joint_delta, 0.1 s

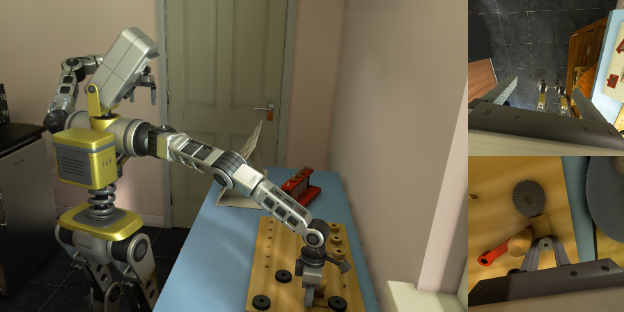R joints 84 111 -147 34 -32 62 -15, -75 -766 885, 0 0 -100, -98 -19 0, 26. L joints 128 28 -112 72 -58 98 -141, 497 179 1227, 0 0 -100, 0 -100 0, 110. Torso joints 466. Base. Camera -961 -894 1626, 87 36 -35, 39 -92 3

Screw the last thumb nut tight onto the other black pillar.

R465508541521489498510474 L499501501502499499501500 T501 B500500500
